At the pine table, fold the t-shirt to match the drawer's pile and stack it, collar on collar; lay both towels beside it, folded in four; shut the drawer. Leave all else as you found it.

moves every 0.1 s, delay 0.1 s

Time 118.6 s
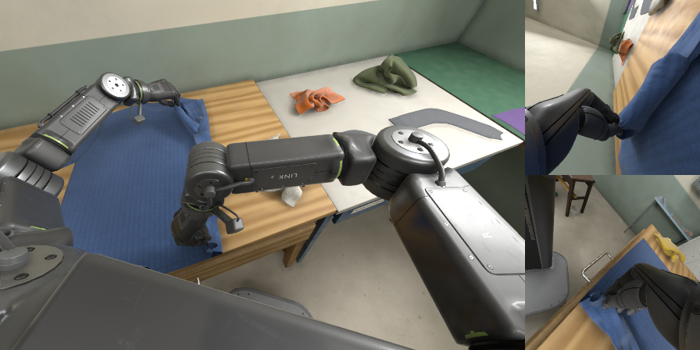C555 R470611283518598510413521456000t513533606i518545606m507546607r489539602l476540592e555564295 L427609398501585553414528457000t512468605i518458605m503460606r490461603l477460592e395576293 E514554

R488506495499500501500 L476506493503502497500
R488506495500500502500 L476506493502503497500
R488506495 L476506493502503497500
R489506495499500502500 L477506493502503497500
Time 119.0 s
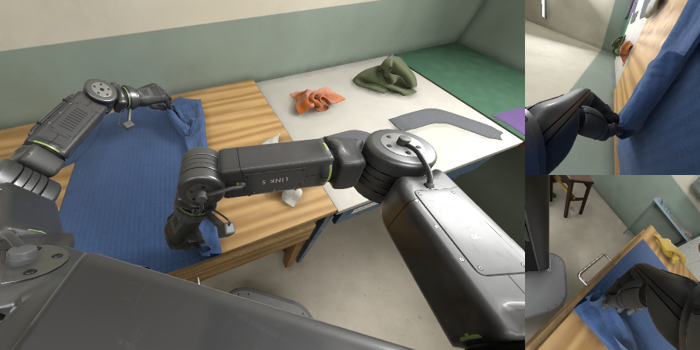C555 R466614281517598509413519455000t513533606i518545606m507546607r489539602l476540592e552566295 L419611396506583555414532460000t512468605i518458605m503460606r490461603l477460592e394578291 E514554

R488506495 L477506492503503497500
R488507495499500502500 L479507493502502497500
R489507496499500503500 L481508493502502497500
R489508495 L483509494501501497500
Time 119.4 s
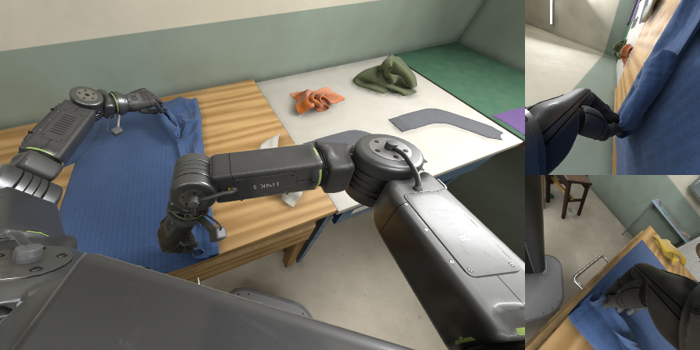C555 R461616280515599507412517455000t513533606i518545606m507546607r489539602l476540592e548568295 L412614394511581557414537464000t512468605i518458605m503460606r490461603l477460592e394580290 E514554

R490508495499500503500e492515496 L483509494501501498500
R489508495499500503500e492519495 L484509494501501498500e504502505
R489507495499500503500e492520494 L484510494501501498500
R489507495499500503500 L484510494501501498500
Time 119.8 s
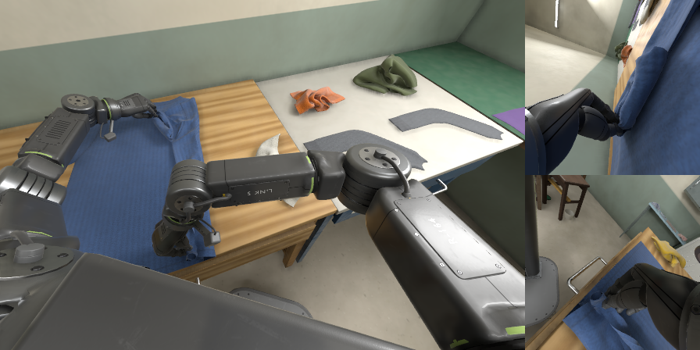C555 R458619279512599506412513455000t513533606i518545606m507546607r489539602l476540592e546572294 L406617393514580558415540466000t512468605i518458605m503460606r490461603l477460592e395581290 E514554

R490507496499500503500 L485509494501501498500
R493505497 L490505496
L495502497500501499500
hold
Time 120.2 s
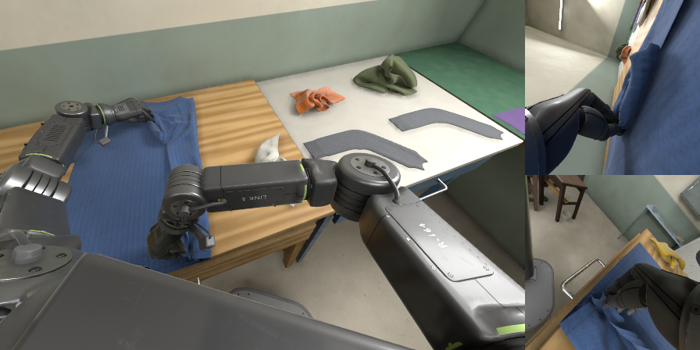C555 R454621278509599505411511455000t513533606i518545606m507546607r489539602l476540592e544576292 L401620392516579559415542467000t512468605i519458605m503460606r490461603l477460592e397582291 E514554

hold
hold
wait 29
R504500499500500499500 L501500499
R508500500501500498500 L502501499
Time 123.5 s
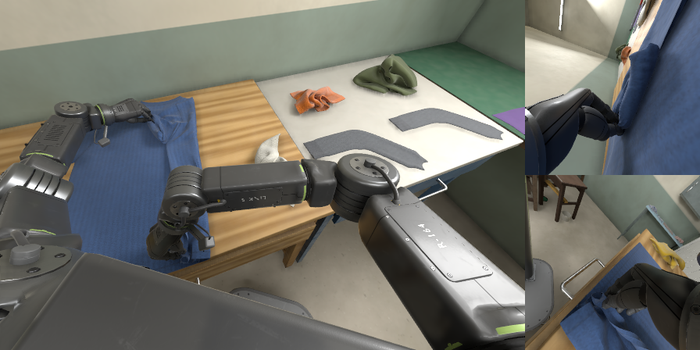C555 R454621278509599505411510455000t513533606i518545606m507546607r489539602l476540592e544576292 L401620392517580558415542467000t512468605i519458605m503460606r490461603l477460592e397582292 E514554

R511501501
R512500501501500498500 L502501499
R509500500501500498500
hold
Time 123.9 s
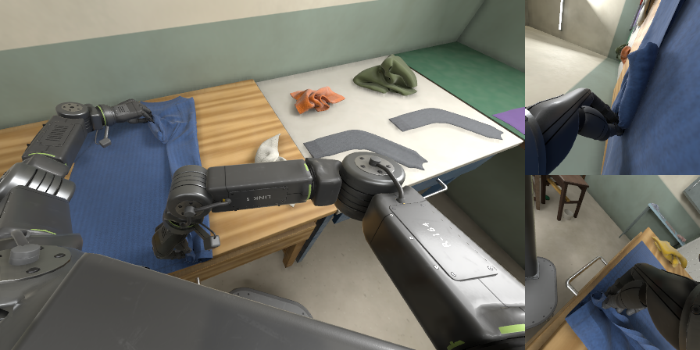C555 R457621279511599506412513455000t513533606i518545606m507546607r489539602l476540592e546576293 L401621392517580558415542467000t512468605i519458605m503460606r490461603l477460592e398582292 E514554

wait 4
Rt505540479i497479490m497487493l500501500 Lt505465481
Rt502527488i498488495m497493495r500506501l499505501 Lt503477489i498509496m501503497r499494500l498495501
Rt500503497i499504499m496506498r499514501l498514501 Lt501499498i499493500m500489499r499485501l498486501
Rt499488499i499514499m497513498r500517500l499520501 Lt500513499i500482500m500481499r500483500l500480500
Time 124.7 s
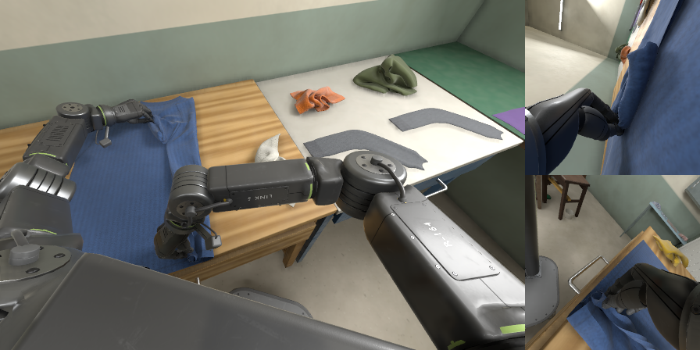C555 R458621279512599506412514455000t513534606i518545606m507546607r489540602l476541592e546575293 L401621392517580558415542467000t512468605i518458606m503460606r489460603l477459592e398582293 E514554

Rt500482499i500515500m498514499r500516500l501518499 L502498498t500517500i500483499m500482499r500484500
Rt500481499i500514499m499511500r501510499l502510499 Li500486499m500487499r501491499l501492499
Rt500491499i500505499m499505500r501506500l502504499 Lt500507500i500495500m500495500r500494499l501495499
Rm500501500 Lt500501500
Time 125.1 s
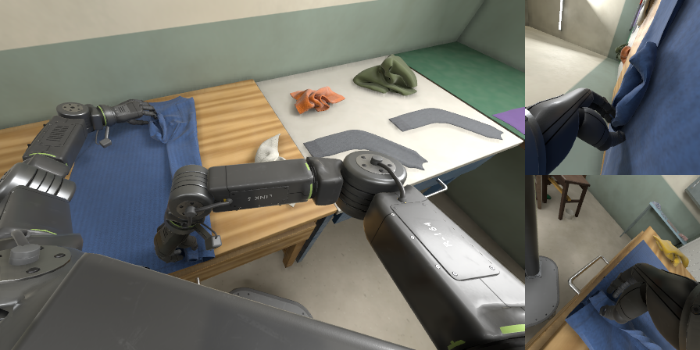C555 R458621279512599506412514455028t512520605i517560606m503560605r489558603l476561592e546575293 L402621392517580558415542467028t512481604i518440605m503440605r489442603l476440592e398582292 E514554

Rt500501500i500499500r500501500
Lm500501500l500499500
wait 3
R501499499
hold
L501498498
R500497499 L500496498
R497491498 L498490496
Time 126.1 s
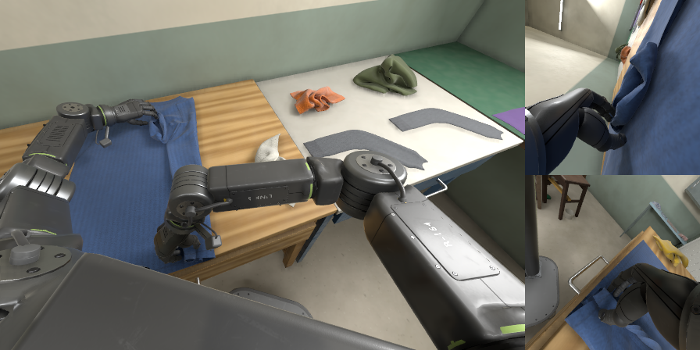C555 R458621279512599506412514455031t513518604i517561605m503561605r490561602l477562592e546575293 L402621392517580558415542467030t513482604i518439605m503439605r489439602l477437591e398582292 E514554

R494483498 L496483495
R492478497 L494478493
R491476498 L493476493500499501500
R491477500499500503500 L492474492497494505500
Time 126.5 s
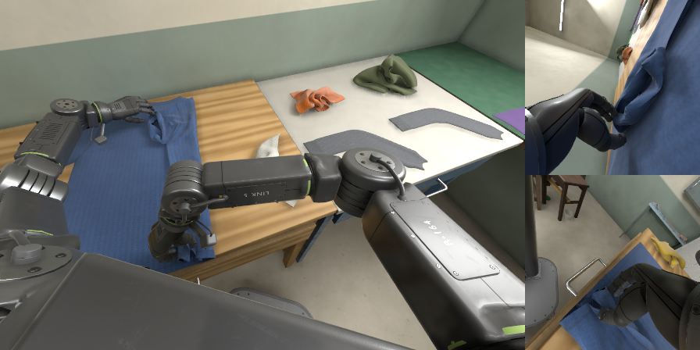C555 R456617278512599506412514455031t513518604i517561605m503561605r490561602l477562592e544573293 L400617391517580558415542467030t513482604i518439605m503440605r489439602l477437591e395580291 E514554

R491478503498500505500e496489502 L492473491493490510500
R492479504497500507500e499486503 L493473489491487513500
R492479505496500507500 L493472489490486514500
R492479505496500507500 L493473489490486514500
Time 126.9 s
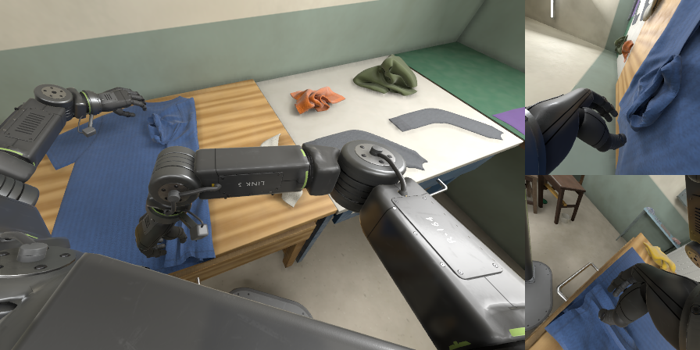C555 R453610279508600504411509455031t513518604i517561605m503561605r490561602l477562592e543569294 L397609389504584554415532457030t513482604i518439605m503440605r489439602l477437591e388574285 E514554

R492481505497500507500e499491502 L492474490491486513500
R495487503498500505500 L494482492494490510500
hold
hold
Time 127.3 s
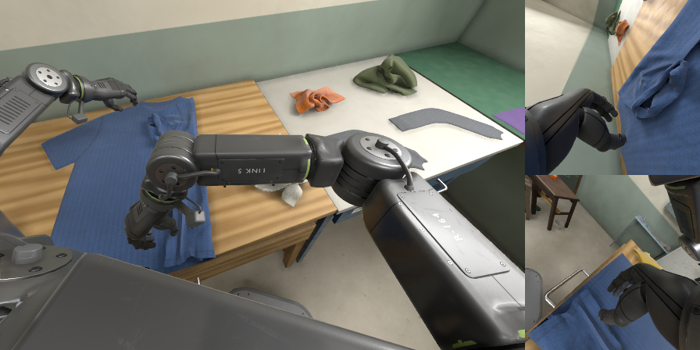C555 R450603281501600500411501454031t513518604i517561605m503561605r490561602l477562592e543566295 L394601386484588544420514442030t513482604i518439605m503440605r489439602l477437591e384564280 E514554

hold
R500499499
hold
B498503500
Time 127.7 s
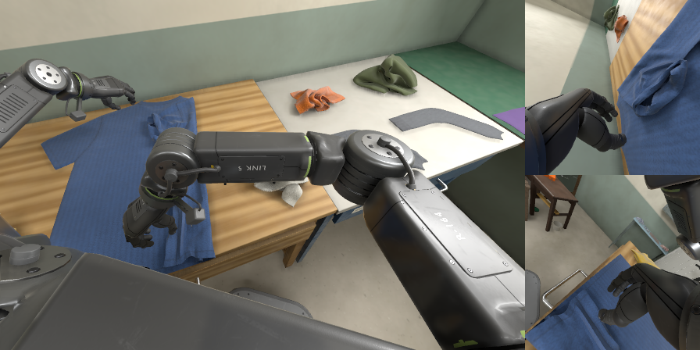C555 R450603281500600500411500454031t513518604i517561605m503561605r490561602l477562592e543566295 L393600385481588543420512441030t513482604i518439605m503440605r489439602l477437591e383563280 E514554

B494510500
B489519500
R498500498 B484529500
B479538499
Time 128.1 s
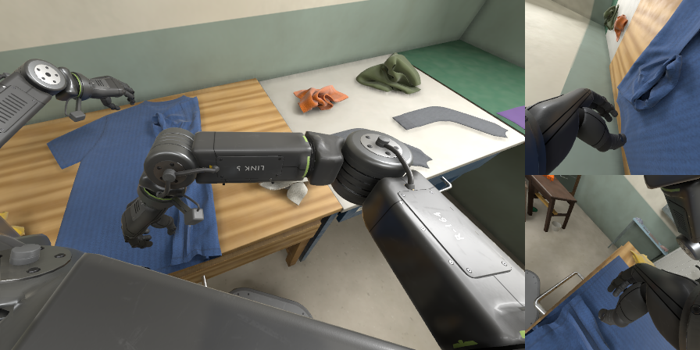C555 R449602281500600500411500454031t513518604i517561605m503561605r490561602l477562592e543566295 L392600385481588543420512441030t513482604i518439605m503440605r489439602l477437591e384563280 E514554

B475545499
B472549500
B470552500
B469554499
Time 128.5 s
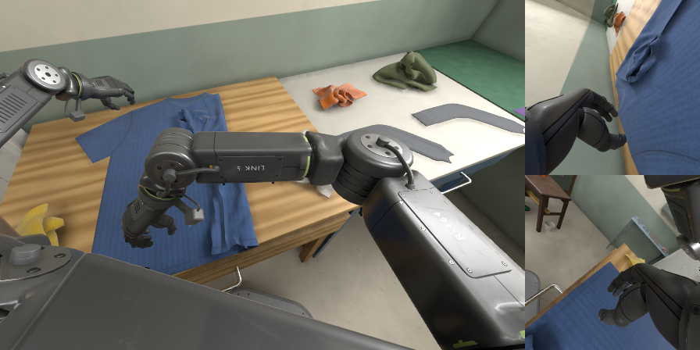C555 R449603281500600500411500454031t513518604i517561605m503561605r490561602l477562592e546566295 L393600385481588543420512441030t513482604i518439605m503440605r489439602l477437591e386563281 E514554

B469554499
B471551500
B473547500
B476542500
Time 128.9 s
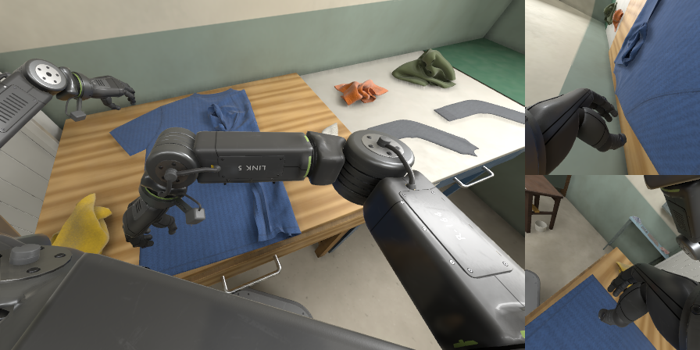C555 R450603281500600500411500454031t513518604i517561605m503561605r490561602l477562592e547566296 L393600385482588543420512441030t513482604i518439605m503440605r489439602l477437591e387563281 E514554

B480535499
B486526499
B491517500
hold
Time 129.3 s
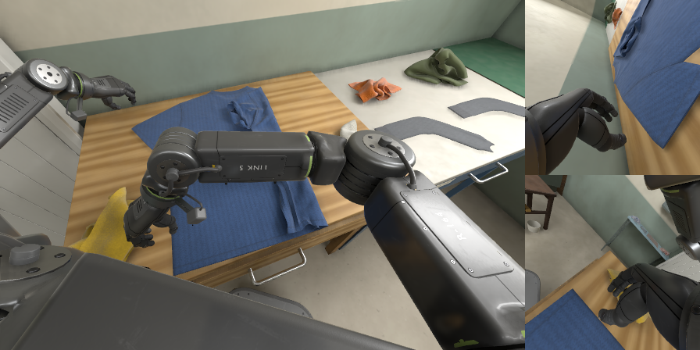C555 R451603282500600500411500454031t513518604i517561605m503561605r490561602l477562592e546566295 L394600385482588543420512441030t513482604i518439605m503440605r489439602l477437591e386563281 E514554

hold
hold
hold
hold
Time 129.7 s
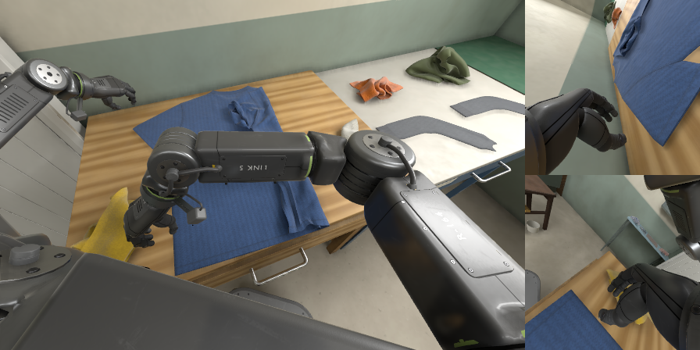C555 R450602281500600500411500454031t513518604i517561605m503561605r490561602l477562592e543566295 L393600385481588543420512441030t513482604i518439605m503440605r489439602l477437591e383563280 E514554

hold
hold
hold
R506508494500503500500t500502500i500498500m500498500r500498500l500499500 L501509499499504501500t500498500i500503500m500502500r500502500l500503500
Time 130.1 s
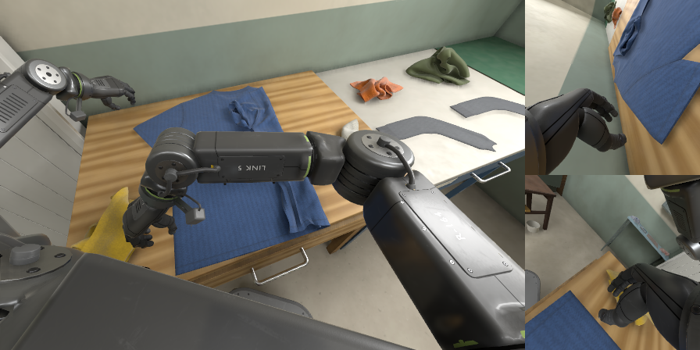C555 R450603281500600500411500454031t513518604i517561605m503561605r490561602l477562592e543566295 L393600385481588543420512441030t513482604i518439605m503440605r489439602l477437591e383563280 E514554

R510517490500506500500t500503500i500499500m500499500r500497500l500497500 L500520500498508501500t500496500i500502500m500501500r500503500
R513524487500507500500t501514497i500494499m500497499 L499528501497512502500t501488498i499506499m500503500
R515527487500508500500t500501500i501500500m500500501e516520497 L499531502497513502500t500498500i500502500m500501500
R515527486500508500500t501509498i500495499m500497499e516528494 L500531502496513502500t501492498i500506499m500503499
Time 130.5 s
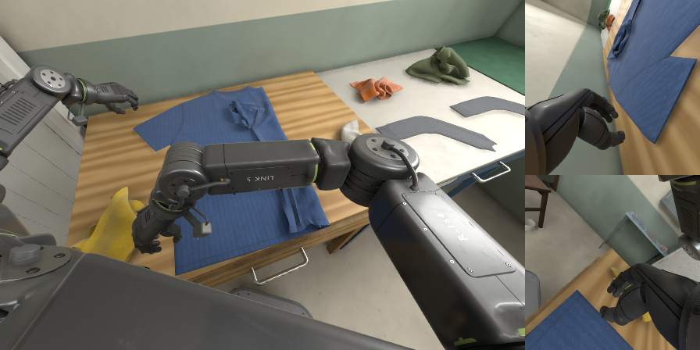C555 R453608279500600500408500460020t513525603i517557605m503559605r490558602l477560592e546567295 L393607386484589543415510448020t513475604i517443605m503442605r489441602l477440591e385566283 E514554

R514526486500508500500t500495502i500501501m500499501e514535491 L500531501496513502500t500505501i500499500m500501500
R510523489500506500500t500503500i500498500m500499500e510531491 L501526500
R506520493t499495501i500501500e505527491 L501522499499505501500
R503518497i500501500e502522492 L501517499
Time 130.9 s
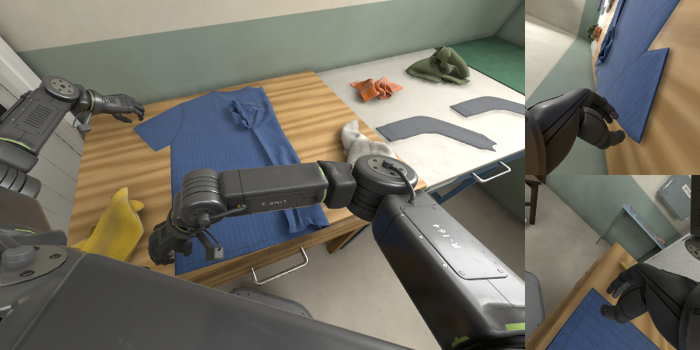C555 R456617275500600500405500468019t513525604i518556605m503558605r490558602l477559592e551577292 L393617386488590541409507459022t513478604i517444605m503443605r489442602l477440591e390572289 E514554

R501516498e501520492 L501515498
R501513499e500518492 L501512498
R501509499e499516492 L501509499
R501507499e499515493 L501506499
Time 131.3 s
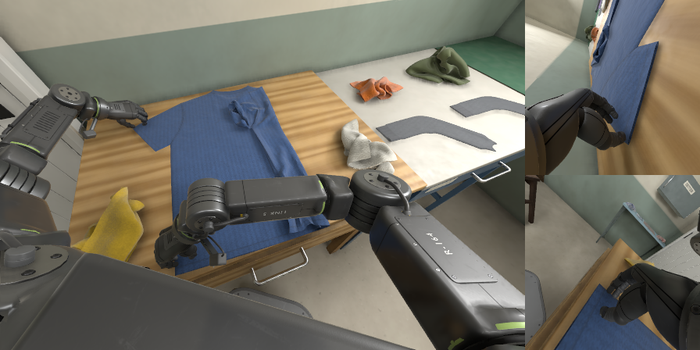C555 R457622275500600500405500468023t512522604i518558605m503558605r490558602l477559592e552584290 L393622386488590541409507460023t513479604i517443605m503443605r489442602l477440591e392575290 E514554

R500506499e499514493 L501505498
L501503498
hold
R501501499
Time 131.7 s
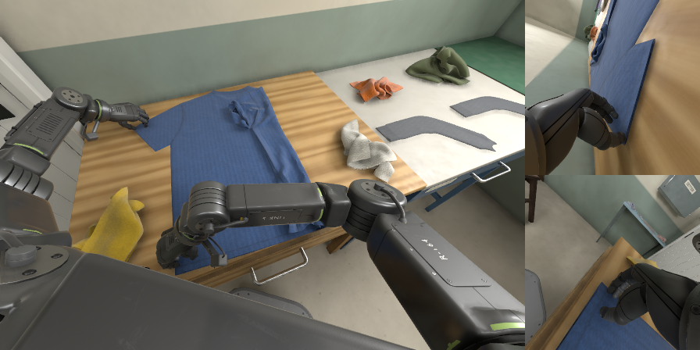C555 R457624275500600500405500468023t512522604i517558605m503558605r490558602l477559592e552589288 L393624387488590541409506460023t512479604i517443605m503443605r489442602l477440591e393576290 E514554

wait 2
Rm500499500r500499500l500499500 Lt501499500m500501500l500501500
R502501500t500504500i500496500m500495500r500495500l500495500 L502500500t501495500i500504500m500505500r500504500l500505500
R503501500 L503500500
R504501500i500496500m500495500r500495500l500495500 L504501500i500504500m500505500r500504500l500505500
R503501500t500504500i500495500m500495500r500495500l500494500 Lt501496500i500504500m500505500r500504500l500505500
